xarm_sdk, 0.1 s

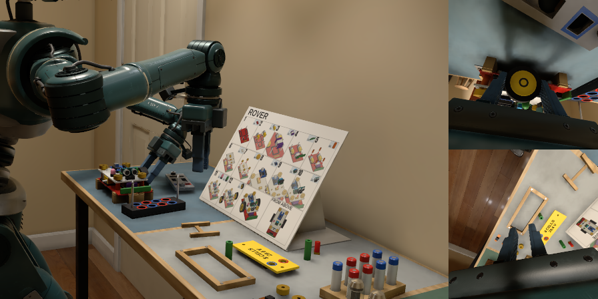R 283 -424 215, 0 -1 -100, 71 71 0, 21. L 384 125 46, -62 -2 -78, 2 -100 1, 58. Base. Camera -214 -1394 471, 48 85 -20, 87 -48 5
right.set_servo_cartesian([283.5, -424.2, 214.7, -179.8, 0.2, 134.9])
right.set_gripper_position(161)
left.set_servo_cartesian([384.2, 125.4, 45.7, 179.6, 38.4, 1.0])
left.set_gripper_position(449)
base.move(0.0, 0.0, 0.0)

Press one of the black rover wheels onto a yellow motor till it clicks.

right.set_servo_cartesian([281.1, -424.0, 215.4, -179.9, 0.3, 134.9])
left.set_servo_cartesian([367.3, 125.1, 42.2, 179.6, 40.5, 0.6])
left.set_gripper_position(372)
base.move(-0.3, 0.0, 0.0)
